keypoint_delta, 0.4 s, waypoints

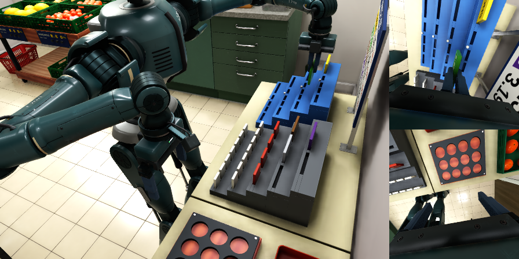R -104 473 437, 0 100 0, -45 0 -89, 110. L 369 523 939, -1 100 -1, 89 0 -46, 7. Base. Camera 756, -6 63 78, 100 10 0

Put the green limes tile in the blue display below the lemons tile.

R500500500 L542540627493499503505499496
